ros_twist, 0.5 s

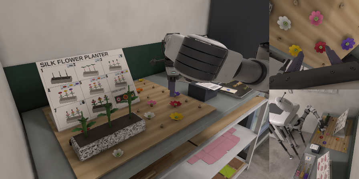R 581 112 110, -1 -1 -100, 76 -65 0, 66. Base. Camera 73 671 443, 75 -52 -40, -58 -81 -4

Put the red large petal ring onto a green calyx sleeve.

twist: {linear: {x: 0.003, y: -0.062, z: -0.066}, angular: {x: 0.03, y: -0.02, z: 0.03}}
gripper: {position: 0.066}
cmd_vel: {linear: {x: 0.000, y: 0.000}, angular: {z: 0.000}}
